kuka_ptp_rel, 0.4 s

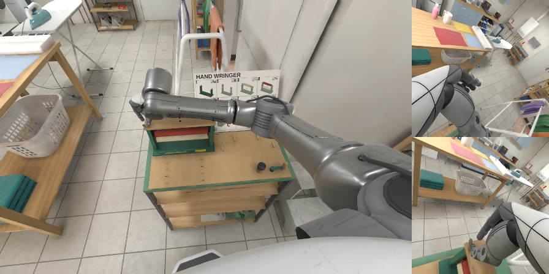R joints 57 24 -60 94 39 -66 40, 678 62 224, -1 3 -100, 80 59 0, 8, tips 16 33 134, 17 68 135, 7 47 80, -11 44 71. L joints 65 82 -22 120 -108 80 -40, 591 239 644, 61 -69 -39, -58 -72 37, 104, tips 9 10 133, 25 -112 135, 6 -113 135, -11 -113 131. Torso joints 883. Base. Head -17 52. Camera 128 -20 755, 59 -18 -79, -29 -96 0

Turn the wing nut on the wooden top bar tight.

R: PTP_REL {A1 7.69, A2 4.13, A3 -4.13, A4 -5.15, A5 33.50, A6 11.12, A7 -61.24}
R: GRIP(8.0)
L: PTP_REL {A1 -0.03, A2 0.06, A3 0.05, A4 0.01, A5 0.05, A6 -0.02, A7 -0.01}
